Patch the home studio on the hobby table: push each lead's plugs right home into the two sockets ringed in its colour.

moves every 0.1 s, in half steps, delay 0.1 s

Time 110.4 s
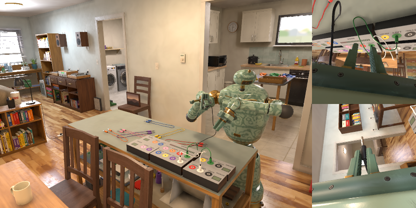C517 R576598567490503401495600503013e570652670 L592641574438577485523500403027e693607556

R509424489482508469500
R507424493482508469500e535480449
R503422495482506469500 L502498504500500500540
R501420498482506469500 L507502514501494498540
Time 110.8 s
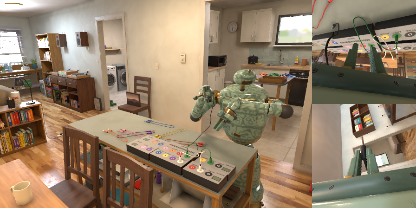C517 R578582565485492401518598490013e576648659 L592641574438577485523500403027e693607556

R498418503482508469500 L515506529502488497540
R498418506482508472500 L527512551500484496527
R500422504485506476500 L535516568502480494500
R499430502487504480500 L540520574502480494500
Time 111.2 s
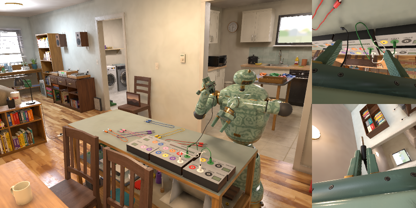C517 R578564565477484404538589476013e582640650 L597643582442579480532500405093e692604557

R498440503490504482500 L537518572502480494500
R501452503493504486500 L528512552502482494500
R501460503492504490500 L518508531503488495500
R499472502494502494500 L507504514502494497500
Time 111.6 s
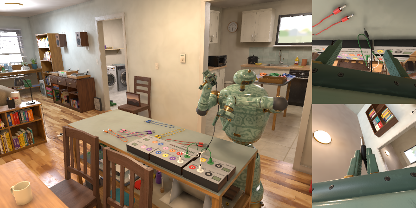C517 R577552565472480406548582469013e586630645 L603646595448581473545500411093e687596562

R500484500498500496500
hold
R502496501
L502498501
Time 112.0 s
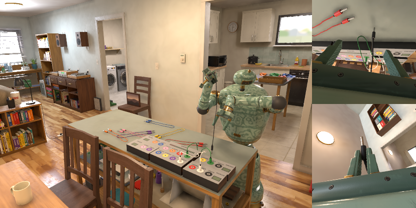C517 R577550565471479406550580467013e587628644 L604647595450582473547500412093e686595563

hold
hold
hold
hold
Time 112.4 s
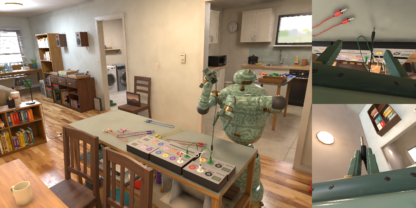C517 R577549565471479406550580467013e587627644 L604647595450582473547500411093e686595563

hold
hold
hold
hold
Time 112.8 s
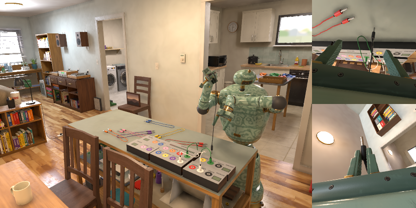C517 R577549565471479406550580467013e587627644 L604647595450582473547500411093e686595563

hold
L500500500494508498460
L499504497489516495460
L498510492485524493460
